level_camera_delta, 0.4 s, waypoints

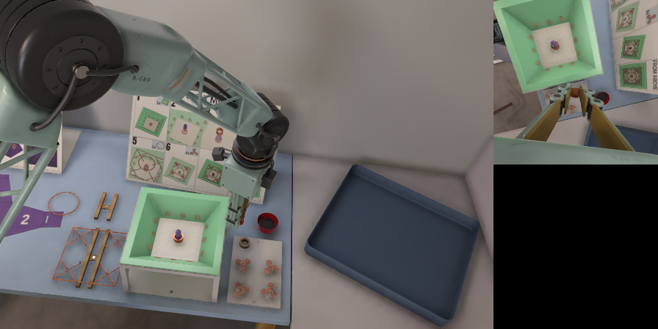R 71 952 698, -6 100 5, 43 -2 90, 22. Camera 1126, 7 73 67, 99 -10 0

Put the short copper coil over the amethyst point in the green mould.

R411489494476499453496
